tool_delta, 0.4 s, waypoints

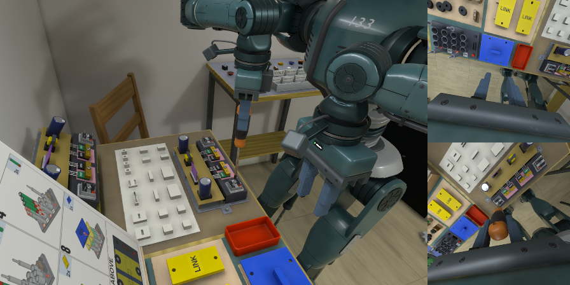R 83 304 542, 0 100 0, 16 0 99, 32. L 178 318 328, 0 100 0, -35 0 94, 34. Base. Camera 534, 4 56 83, 100 -6 0

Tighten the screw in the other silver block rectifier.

R499500500499500402488 L500500500 B500500500
